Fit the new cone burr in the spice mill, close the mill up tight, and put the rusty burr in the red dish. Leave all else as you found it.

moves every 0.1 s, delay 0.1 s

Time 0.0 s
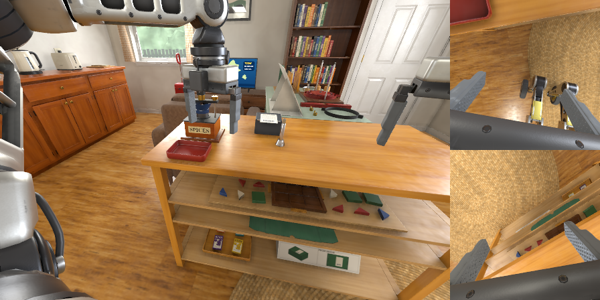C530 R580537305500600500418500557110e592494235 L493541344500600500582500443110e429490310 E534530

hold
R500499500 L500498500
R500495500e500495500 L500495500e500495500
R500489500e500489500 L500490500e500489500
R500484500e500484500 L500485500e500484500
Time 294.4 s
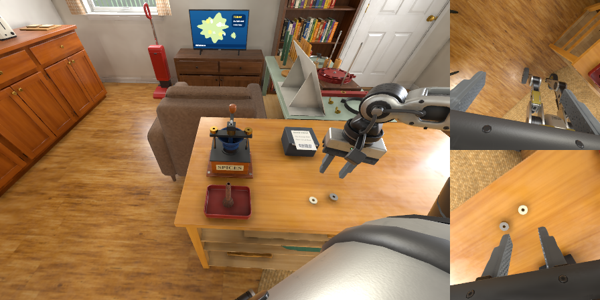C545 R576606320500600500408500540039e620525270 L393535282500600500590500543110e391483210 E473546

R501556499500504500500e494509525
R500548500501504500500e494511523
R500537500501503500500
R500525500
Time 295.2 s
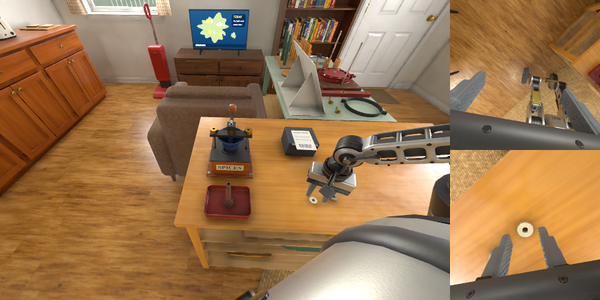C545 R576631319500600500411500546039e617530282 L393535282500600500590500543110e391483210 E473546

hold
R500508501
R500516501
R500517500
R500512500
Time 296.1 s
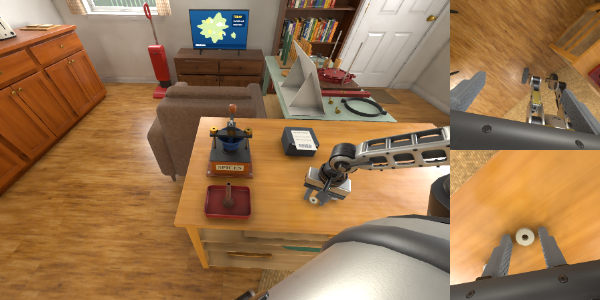C545 R576638319500600500411500546039e615533286 L393535282500600500590500543110e391483210 E473546

R500500500500500500481
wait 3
R500500500500500500494
hold
hold
R500485500500499500500
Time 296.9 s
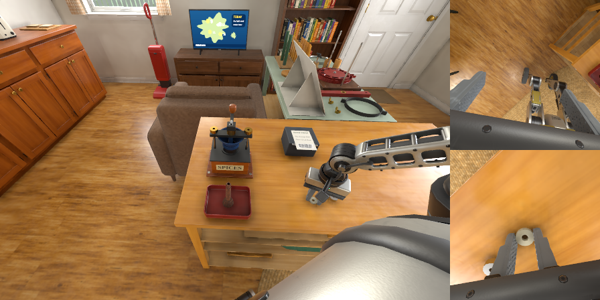C545 R576638319500600500411500546025e615533286 L393535282500600500590500543110e391483210 E473546

R500468500500498500500
R500451500500497500500
R499441500500496500500
R499435500499495500500e509489468
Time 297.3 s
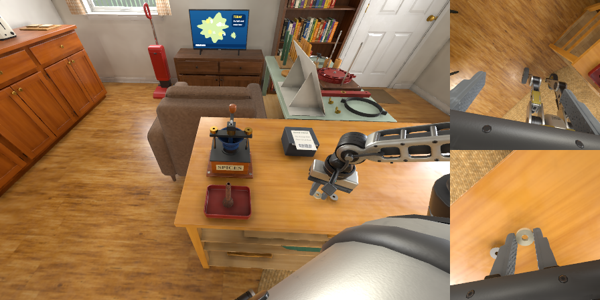C545 R576622320500600501409500542025e619526275 L393535282500600500590500543110e391483210 E473546

R497434502499494500500
R490435505500494500500
R482438510500493500500
R471445517499493500500
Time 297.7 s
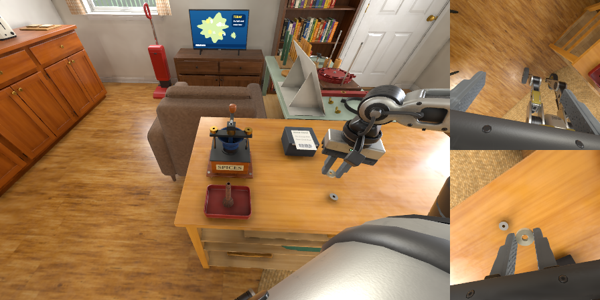C545 R573594321500600501406500535025e621525269 L393535282500600500590500543110e391483210 E473546

R461454523499493500500
R452467529499493500500
R445479532500493500500
R441489533500494500500
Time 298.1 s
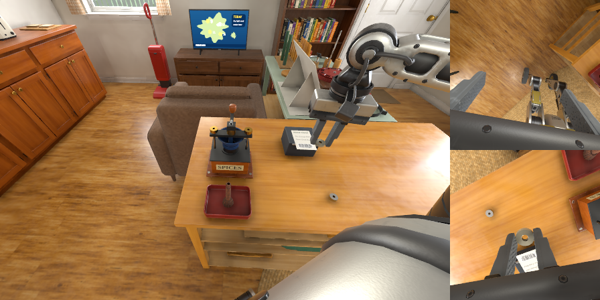C545 R556576332500600500403500524025e611532293 L393535282500600500590500543110e391483210 E473546

R441496534500495500500e452510558
R441499534501495500500e449507549
R441499534501495501500e446505542
R441501533501495501500
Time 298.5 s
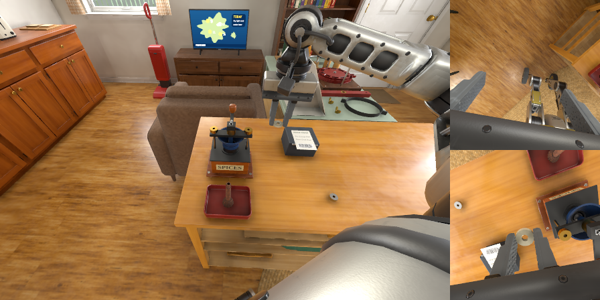C545 R531574347500600500401501516025e589536316 L393535282500600500590500543110e391483210 E473546

R444502533501495500500
R454508528501495500500
R466515520501496501500
R482518511501497501500
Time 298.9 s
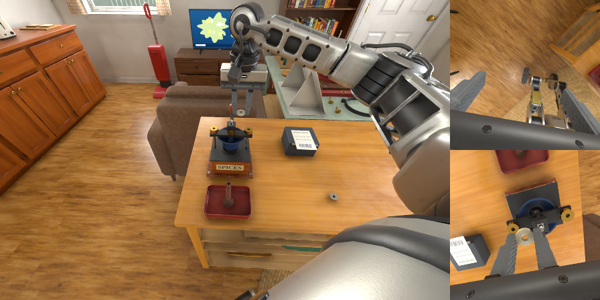C545 R509576359501600499400501509025e569537326 L393534282500600500590500543110e392483210 E473546

R495518504
R501512501500499500500
hold
hold
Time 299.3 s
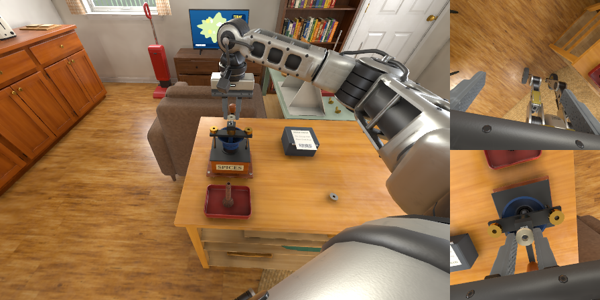C545 R506582361500600500400500506025e568539326 L393534282500600500590500543110e391483210 E473546

R500500500
hold
R500502500
R500504500
R500505500
